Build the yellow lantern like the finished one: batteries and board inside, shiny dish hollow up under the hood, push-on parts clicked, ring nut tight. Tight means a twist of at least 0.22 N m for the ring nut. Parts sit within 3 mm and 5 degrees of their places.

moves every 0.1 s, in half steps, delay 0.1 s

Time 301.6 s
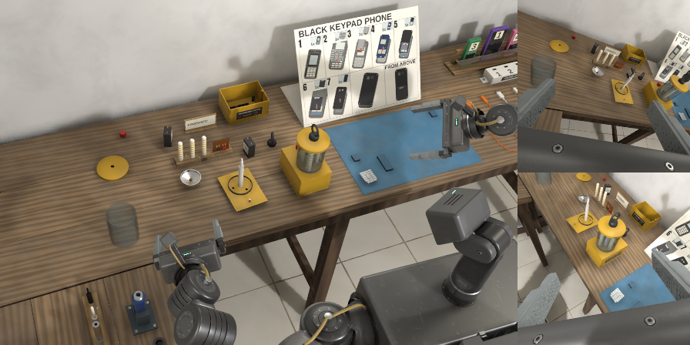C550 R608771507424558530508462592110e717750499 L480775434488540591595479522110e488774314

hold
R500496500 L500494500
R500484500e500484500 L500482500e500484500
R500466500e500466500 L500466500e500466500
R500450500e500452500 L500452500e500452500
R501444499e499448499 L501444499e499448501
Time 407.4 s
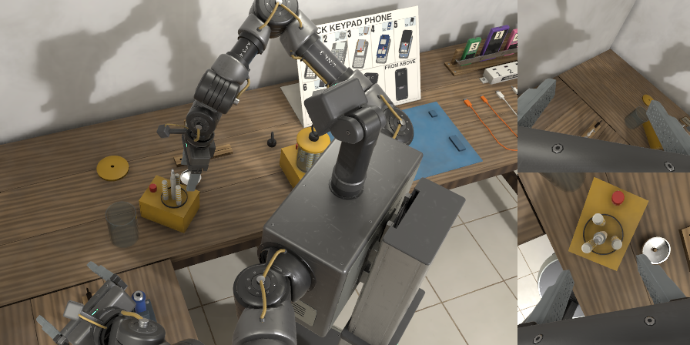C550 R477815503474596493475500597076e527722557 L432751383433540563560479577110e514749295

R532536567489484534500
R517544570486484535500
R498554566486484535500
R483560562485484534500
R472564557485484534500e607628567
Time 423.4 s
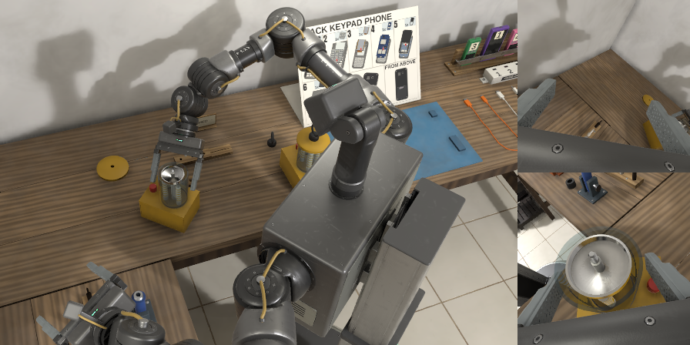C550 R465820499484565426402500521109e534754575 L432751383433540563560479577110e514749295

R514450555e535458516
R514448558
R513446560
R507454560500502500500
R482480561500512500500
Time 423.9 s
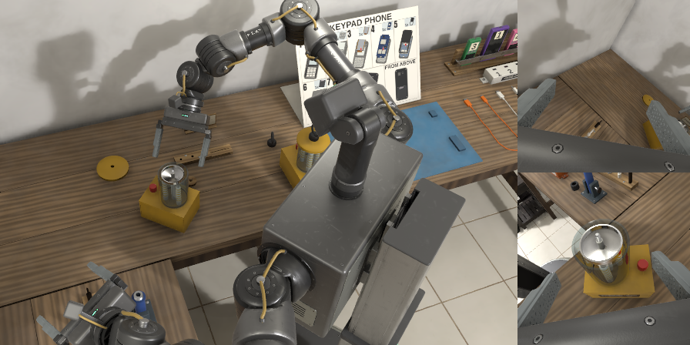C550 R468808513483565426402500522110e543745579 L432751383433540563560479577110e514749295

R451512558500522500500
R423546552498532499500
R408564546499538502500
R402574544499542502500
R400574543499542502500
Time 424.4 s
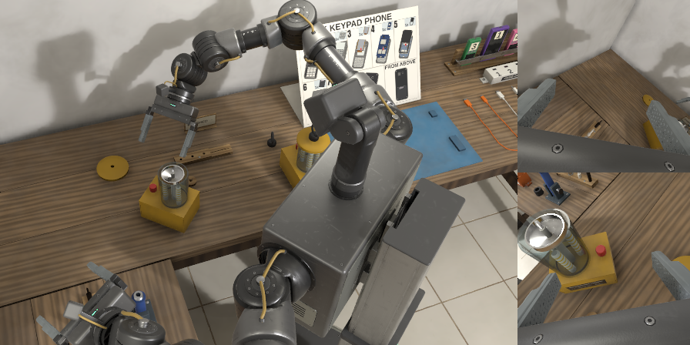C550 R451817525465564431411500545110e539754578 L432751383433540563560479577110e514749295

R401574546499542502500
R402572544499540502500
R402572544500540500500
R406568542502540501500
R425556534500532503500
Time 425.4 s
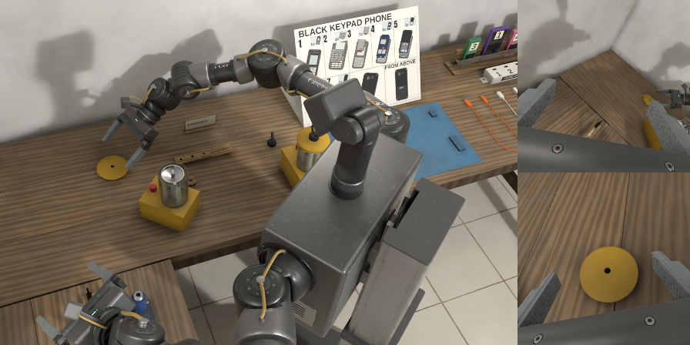C550 R421840539439563452438500578110e524774566 L432751383433540563560479577110e514749295

hold
R493514492
R487530488
R484542485
R483540490502502501500
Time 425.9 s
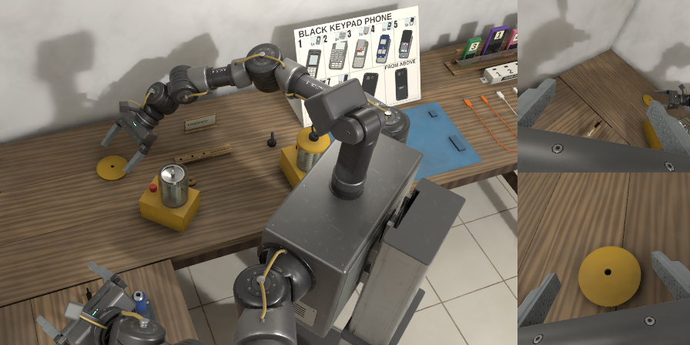C550 R419844537439563452438500579110e522777563 L432751383433540563560479577110e514749295

R487540490
R489532492
R495520494
hold
hold
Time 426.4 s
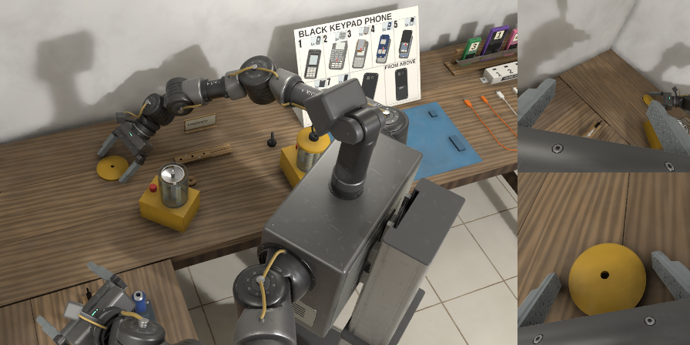C550 R416851536439563453439500579110e519782559 L432751383433540563560479577110e514749295

hold
R502500501500500500474
hold
R500500500
hold
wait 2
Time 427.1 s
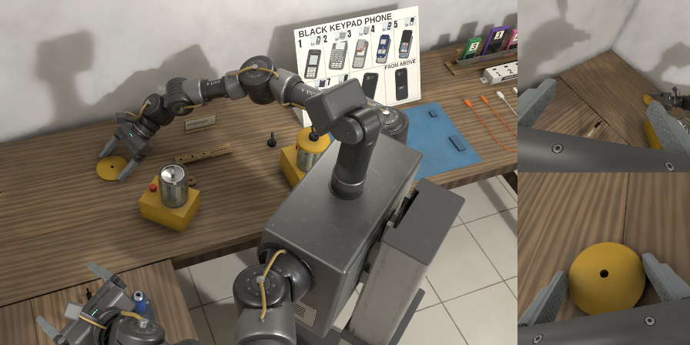C550 R417851536439563453439500579088e519782559 L432751383433540563560479577110e514749295

R500496500
R503476500
R508450499
R528428496
R552422491
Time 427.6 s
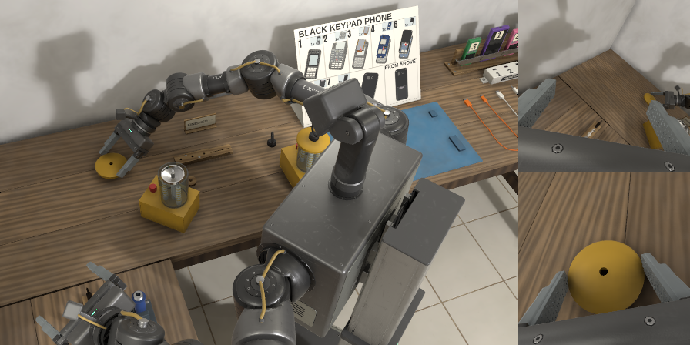C550 R418843535439563453439499579088e522776564 L431751383433540563560479577110e514749295

R572422487
R583422482
R586426482
R586424479
R587426480e572444544
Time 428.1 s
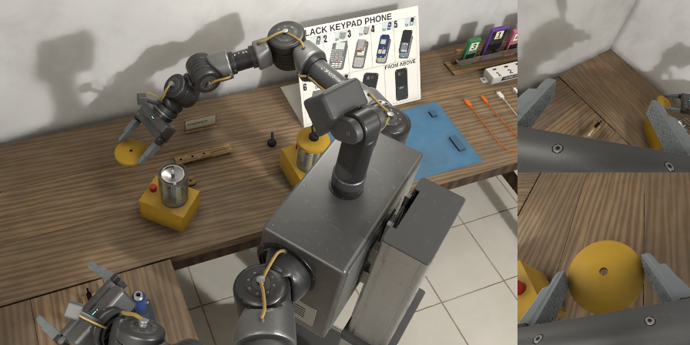C550 R437825531438563453439499579088e539764579 L432751383433540563560479577110e514749295

R587424480
R586426482
R586428482498500499500
R583428482
R578432483
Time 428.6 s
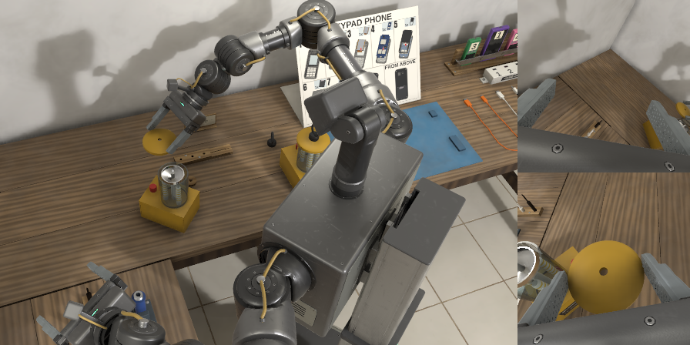C550 R457807527438563453439500580088e556752586 L432751383433540563560479577110e514749295

R562446487
R546460489
R524478495
hold
R500500500
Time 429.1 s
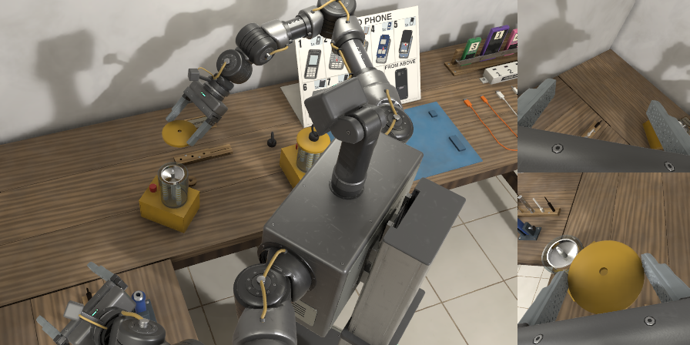C550 R467799525438563453439500579088e565748588 L432751383433540563560479577110e514749295

hold
hold
R500502477
R496506452
R491510421e446494482
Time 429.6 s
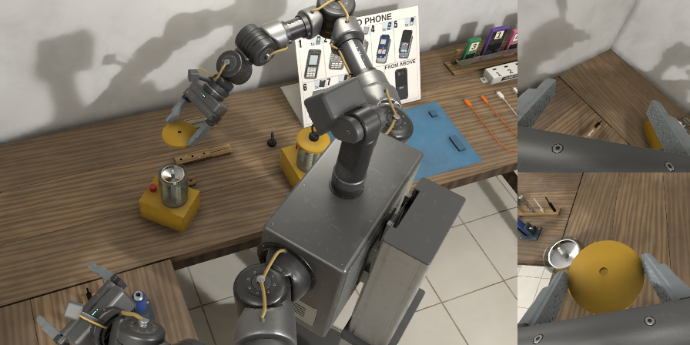C550 R467799521438563453439500579088e562748588 L432751383433540563560479577110e514749295

R488510406e432492474
R490514400e426494469
R491518408e430502470
R496526442e451510478
R499532474
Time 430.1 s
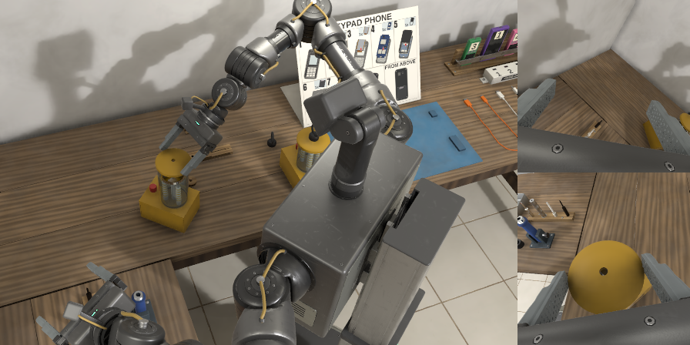C550 R465803500438563453439500579088e546747581 L432751383433540563560479577110e514749295

R501530496
R502524501
R500516500
R500514500
R500508500
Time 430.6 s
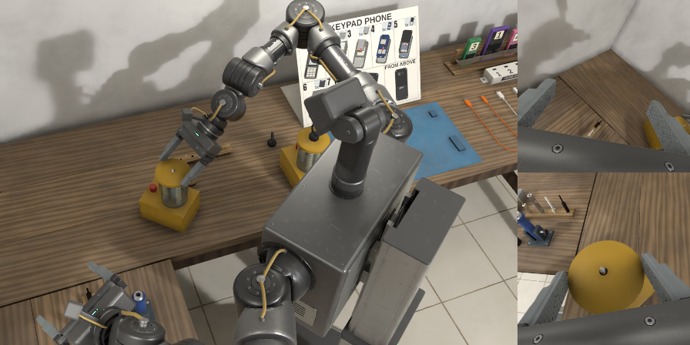C550 R465809500439563453439500579088e545752581 L432751383433540563560479577110e514749295

hold
hold
R500500500500500500516
hold
hold
hold
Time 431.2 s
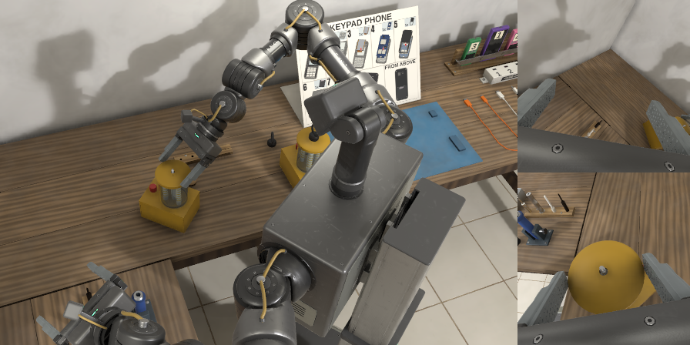C550 R465809500438563453439500579104e545752581 L432751383433540563560479577110e514749295

hold
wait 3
R502478501
R500458500
R500446500
R501456498
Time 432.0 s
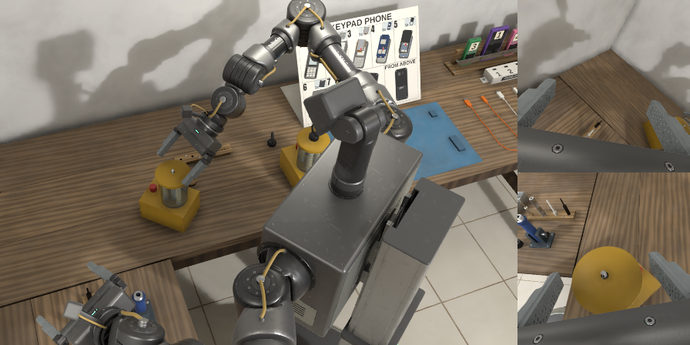C550 R465803500438563453439500579104e546748581 L432751383433540563560479577110e514749295

R500472500
hold
hold
hold
hold
R518508513504494495460
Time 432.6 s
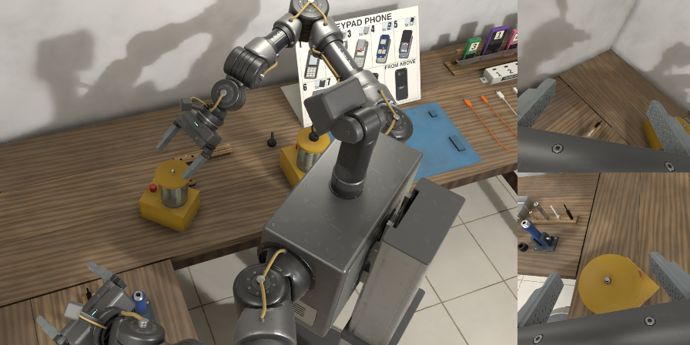C550 R465800500438563453439500579104e546745581 L432751383433540563560479577110e514749295

R534518531507486490460
R554528551514478485460
R566536562516474482460e550488520
R572538567519472482467e551484518
R574540568519470482500e546480512
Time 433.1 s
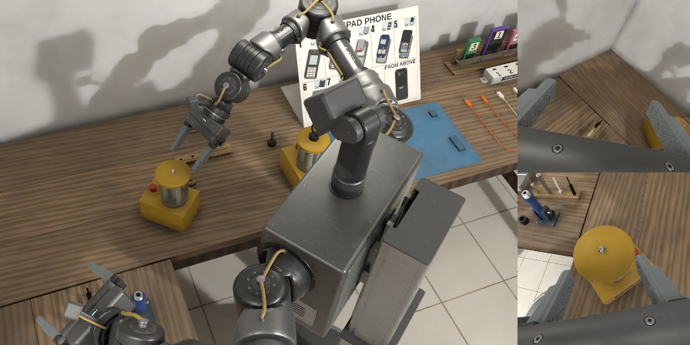C550 R475805509452573451428500570063e556743585 L432751383433540563560479577110e514749295

R574540568522470481500e538482509
R571538568522470484500e534486508
R573538570524470485500e529484504
R572540571524470485500
R573540572525470486500
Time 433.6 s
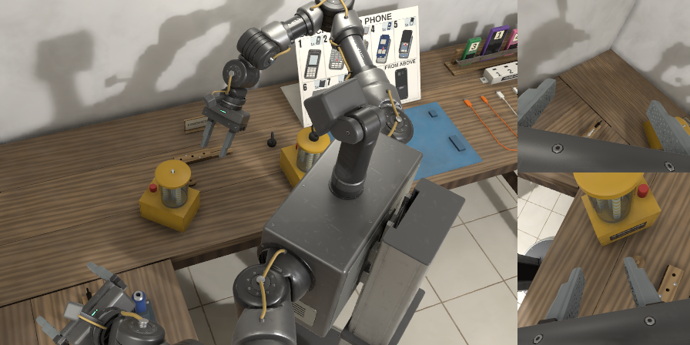C550 R493815526474586456413500550048e565740587 L432751383433540563560479577110e514749295

R572538574525470486500
R572538574526470489500
R570538573527470490500
R570538573528470493500
R570536573528470493500e523490502
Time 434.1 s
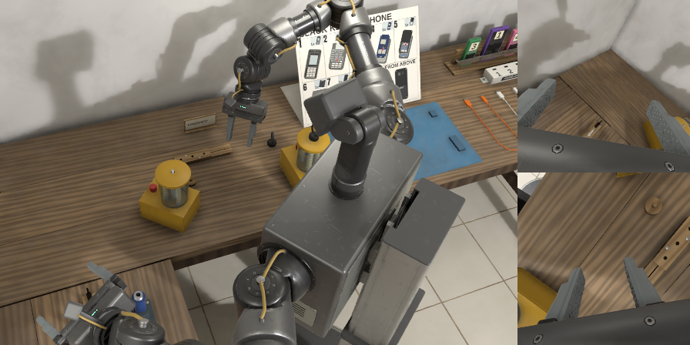C550 R510824543492595470404500527048e571739588 L432751383433540563560479577110e514749295

R569536574526472495500
R568536573528472496500
R566536572528472496500
R561532568527472498500
R548526556520478500500
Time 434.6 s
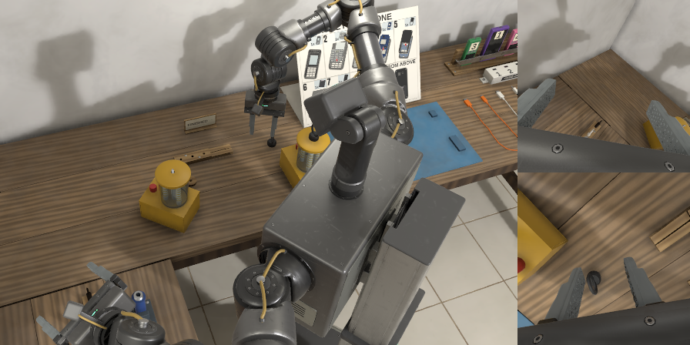C550 R526833561500600491400500503048e579740589 L432751383433540563560479577110e514749295

R536518539514484501500
R519510522508492499500
hold
hold
hold
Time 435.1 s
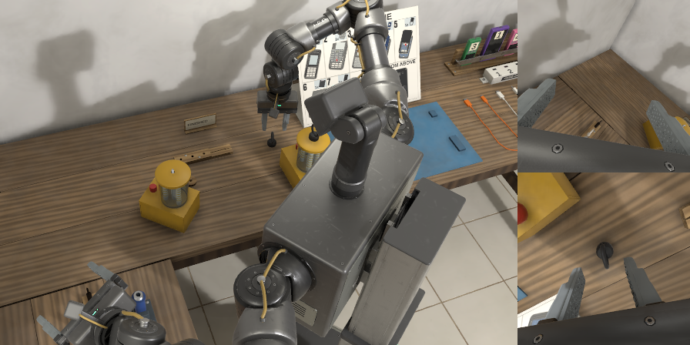C550 R532836568500600500400500493048e582741590 L432751383433540563560479577110e514749295

hold
R502518501e494504501
R499536502499498502500
R499548502e495534506
R499546502e497544508
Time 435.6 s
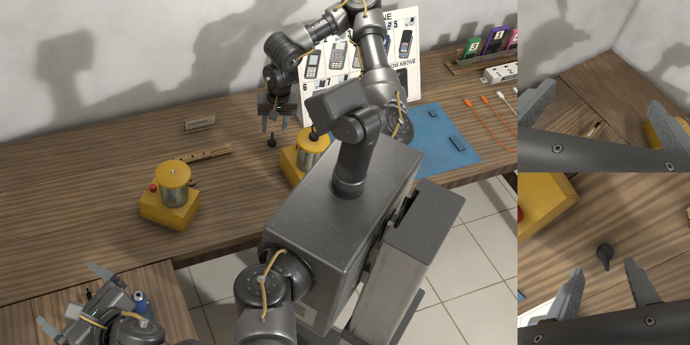C550 R532840568500600500400500493048e581744590 L432751383433540563560479577110e514749295

R500544500e495542506
R500542500
R500540500
R500534500
R500522500
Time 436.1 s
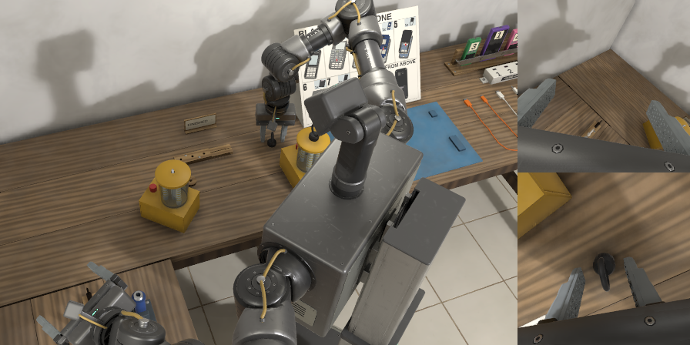C550 R532850568500600499400500493048e579752592 L432751383433540563560479577110e514749295

hold
hold
hold
hold
R500500500500500500470
hold
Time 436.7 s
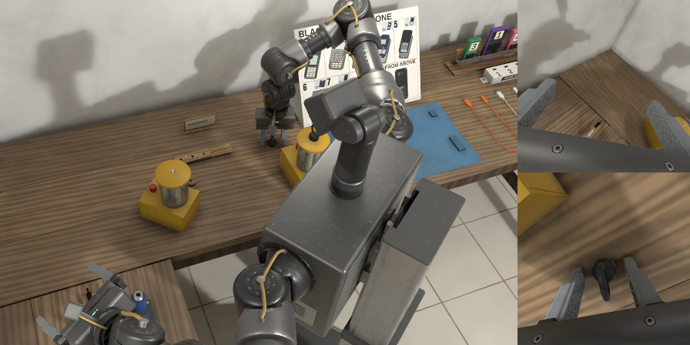C550 R532852568500600500400500493048e579753592 L432751383433540563560479577110e514749295

hold
hold
hold
hold
R500496500
R497474498
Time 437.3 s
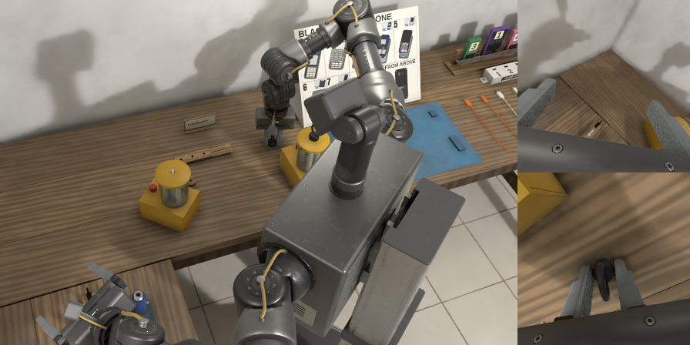C550 R532852568500600500400500493026e579753592 L432751383433540563560479577110e514749295

R492450491500498500500
R472432474502494501500
R453432452501490498500
R435436436501488498500e418444476
R427442430498486499500
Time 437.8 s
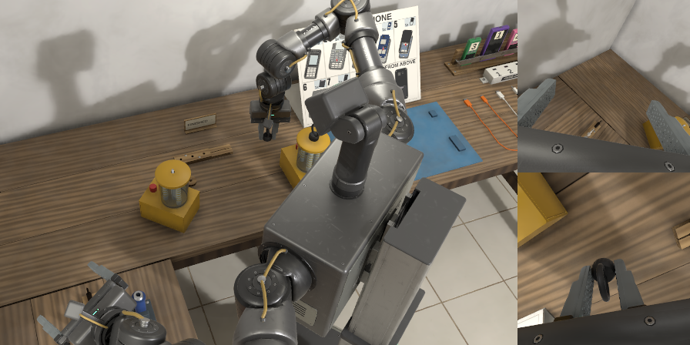C550 R524839560500600500401500487026e571744589 L432751383433540563560479577110e514749295

R424442428500484500500
R425442426500484500500
R427444428500484500500
R426444429499486502500
R424442428499486502500e425452444
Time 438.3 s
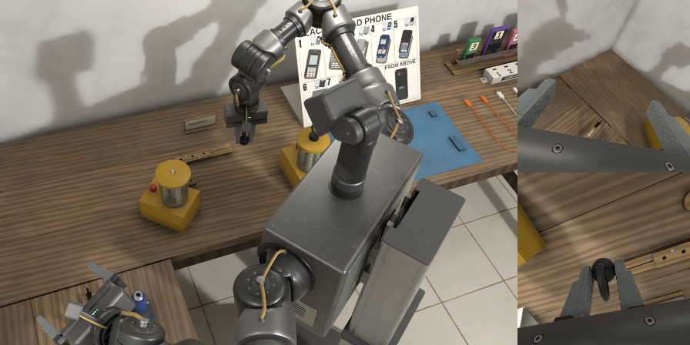C550 R506825543500600500403500475026e550732579 L432751383433540563560479577110e514749295

R425442427500484500500
R427442428500484500500
R427444428498486499500
R424444428498486499500
R425444426500484500500e442458421
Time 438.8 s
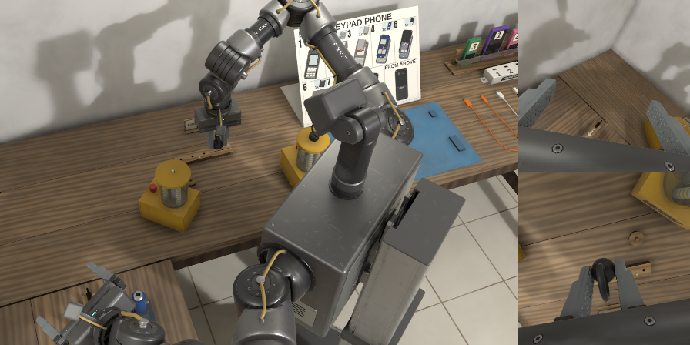C550 R488811526501600500407501463026e533722563 L432751383433540563560479577110e514749295

R425444426499484502500e451444408
R425442426499484502500e456444405
R427444430500486500500
R432448434500486500500
R446472449499490502500
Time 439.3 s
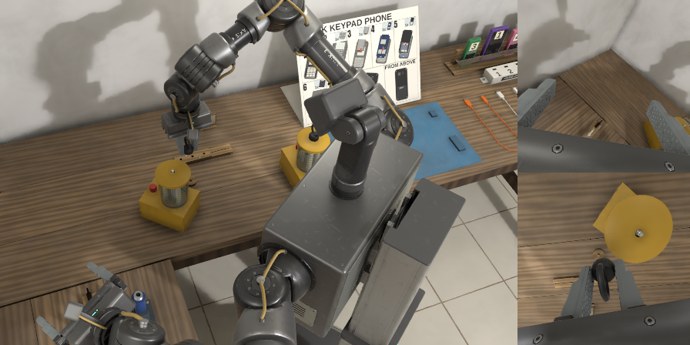C550 R471798508501600500412501452026e522712541 L432751383433540563560479577110e514749295

R465494466499492502500
R484506485
hold
hold
hold
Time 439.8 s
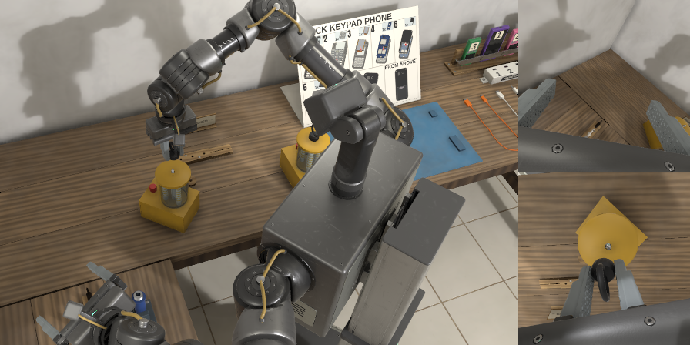C550 R466797504500600499414500449026e518712536 L432751383433540563560479577110e514749295

hold
R498514486
R495526476502500501500
R495534476
R497530488
R500522497
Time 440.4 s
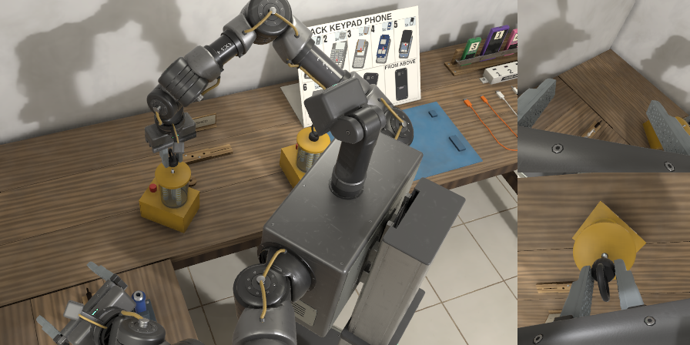C550 R465802500500600500414500449026e515715534 L432751383433540563560479577110e514749295

R502514501
R502510501
R500510500
R500512500
R500512500
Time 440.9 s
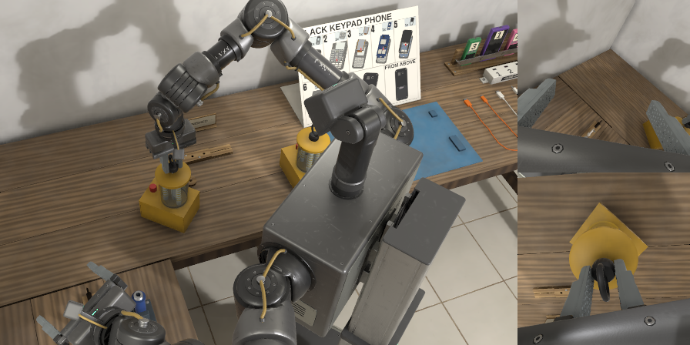C550 R465805500500600500414500449026e514717534 L432751383433540563560479577110e514749295

hold
hold
hold
hold
R500502500
R500506500500508500500
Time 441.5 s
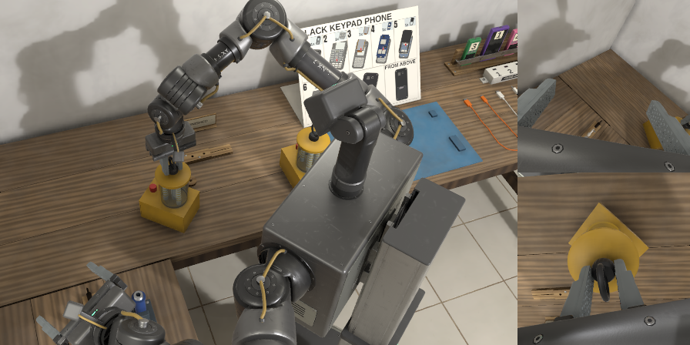C550 R465807500500600500414500449026e514718535 L432751383433540563560479577110e514749295

R500508500500546500500
R500506500500588500500
R500506500500618500500e495514506
R500506500500624500500e498508503
R500506500500628500500e498502499
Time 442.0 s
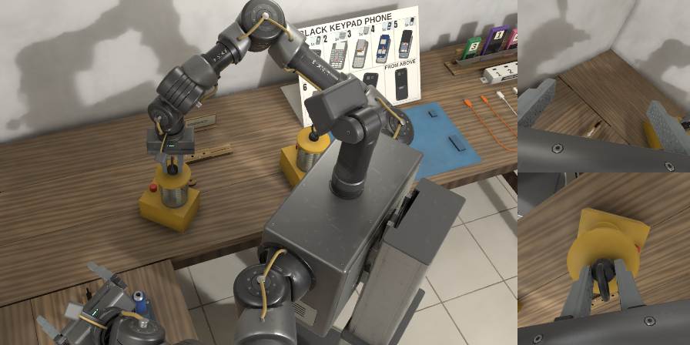C550 R465807500500600500401500514026e513720536 L432751383433540563560479577110e514749295

R500506500500626500500e497504500
R500506500500626500500e496508502
R500506500500626500500e497504500
R500506500500628500500e499504502
R500506500500626500500e500500497
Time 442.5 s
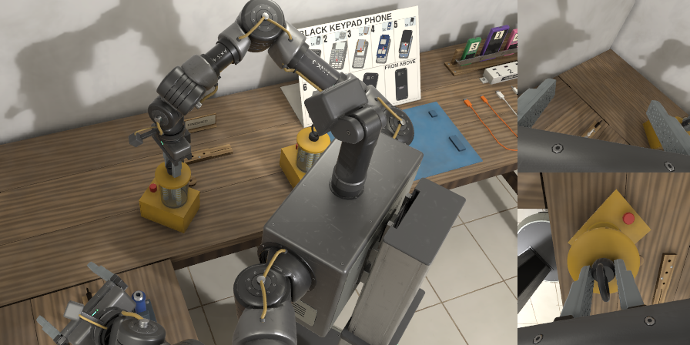C550 R466807500500600500461500592026e513720536 L432751383433540563560479577110e514749295

R499506502500626500500
R499506502500626500500e498502499
R499506502500626500500
R499506502500626500500e501494496
R499506502500626500500
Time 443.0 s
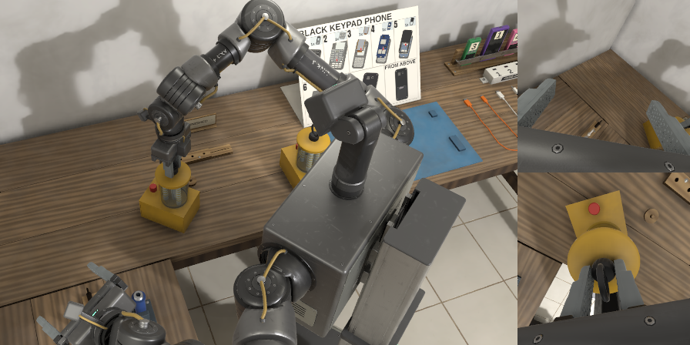C550 R466807500500600500559500581026e513721536 L432751383433540563560479577110e514749295

R499506502500626500500e501496496
R499506502500626500500
R499508502500626500500e498500499
R499508502500626500500e497504500
R499508502500626500500e500498497
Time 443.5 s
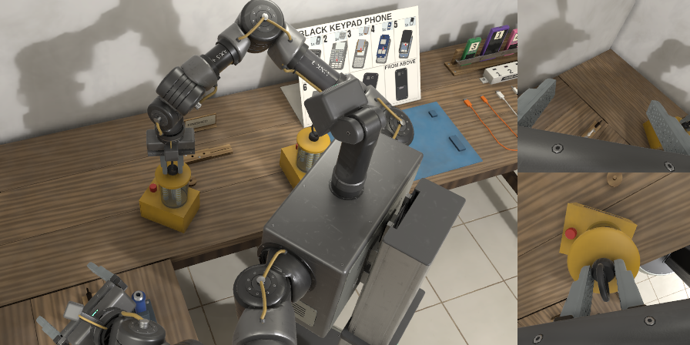C550 R465807500500600500600500492026e513720536 L432751383433540563560479577110e514749295

R500508503500628500500e499504502
R500506503500628500500e498506503
R500506503500626500500e499504502
R500504503500626500500e497504500
R500502503500628500500e500498497
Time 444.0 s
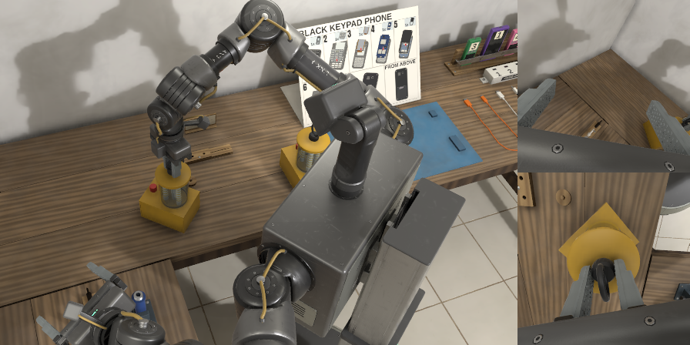C550 R465807500500600500544500410026e513720536 L432751383433540563560479577110e514749295

R500502503500618500500
R502502501500580500500
R502502501500538500500
hold
hold
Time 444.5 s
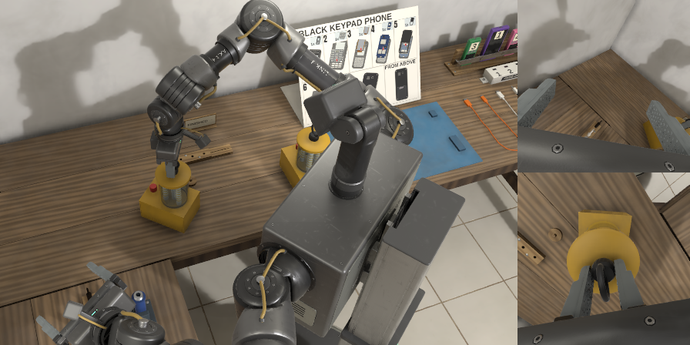C550 R465807500500600500489500401026e513721537 L432751383433540563560479577110e514749295

hold
R502502501500500500522
hold
hold
hold
hold
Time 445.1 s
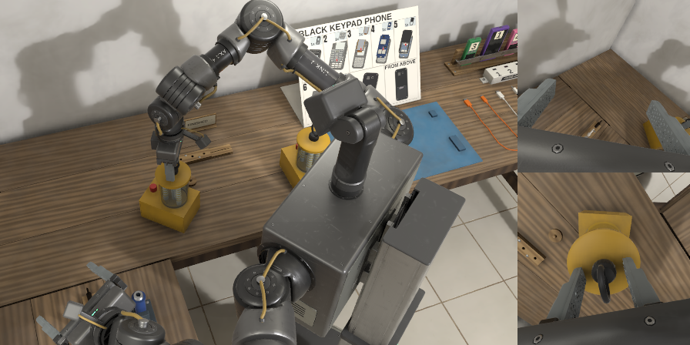C550 R465807500500600500489500401048e513722537 L432751383433540563560479577110e514749295

hold
R500498500500476500500
R500498500500434500500e504482488
R500500500500398500500
R501500498500384500500
R501500498500382500500e506474482
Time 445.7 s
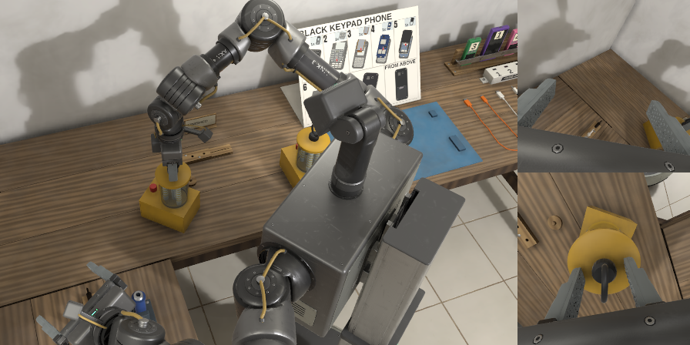C550 R465807500500600500534500406048e514718535 L432751383433540563560479577110e514749295

R500500500500380500500
R500500500500380500500
R502500501500380500500
R502500501500382500500e508474479
R500498500500382500500
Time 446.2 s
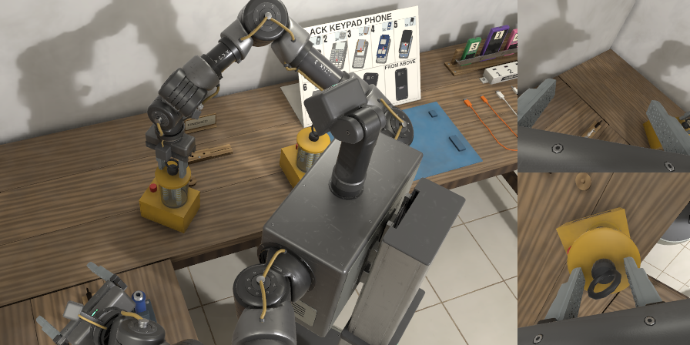C550 R465807500500600500597500476048e515713531 L432751383433540563560479577110e514749295

R500498500500380500500
R500498500500380500500
R502500501500382500500e508476476
R502500501500382500500
R502500501500380500500e504488488
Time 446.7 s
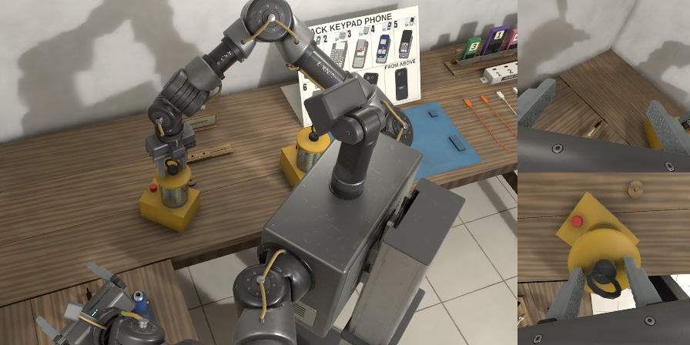C550 R465807500500600500574499568048e517707525 L432751383433540563560479577110e514749295

R500500500500382500500
R499500502500382500500e500502503
R499500502500380500500
R500500500498382499500e499502504
R500500500498380499500e500500500
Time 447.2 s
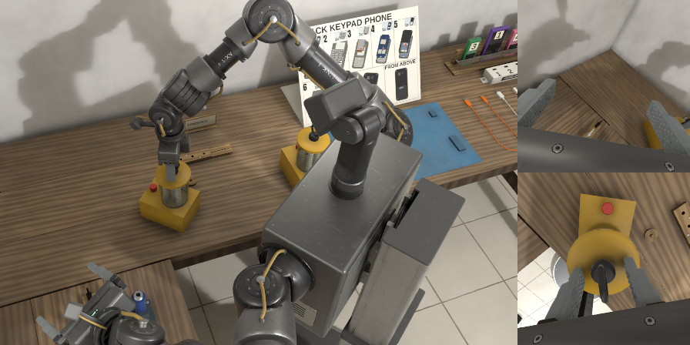C550 R465807500500600501484499599048e518706524 L432751383433540563560479577110e514749295

R500500500500380500500e500502503
R499500502500382500500e500502503
R500500500500382500500
R500500500500382500500e499502504
R500500500500382500500
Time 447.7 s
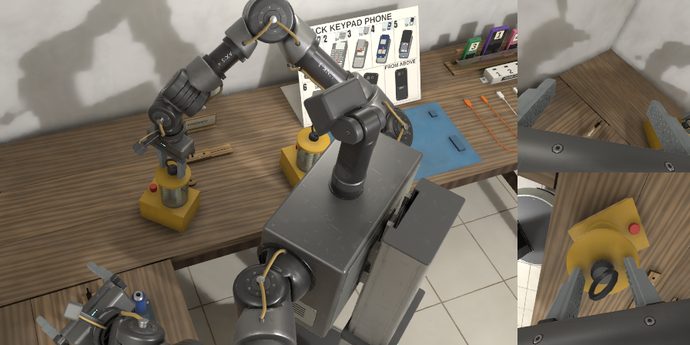C550 R465807500500600500409500541048e517706524 L432751383433540563560479577110e514749295

R500500500500382500500e499502504
R500500500500382500500
R502500501500380500500
R502500501501404498500
R501498498500444500500
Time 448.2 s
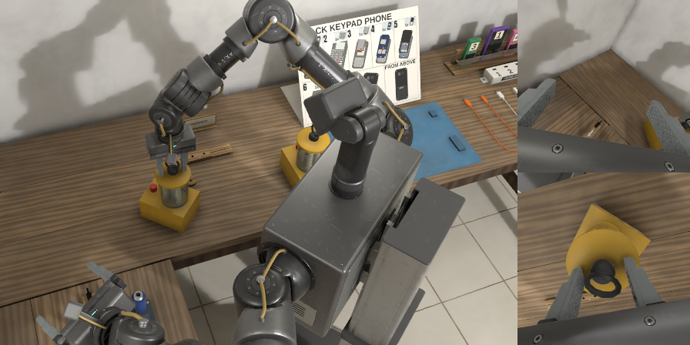C550 R465807500500600500415500448048e518704522 L432751383433540563560479577110e514749295

hold
hold
hold
R502500501500502500470
hold
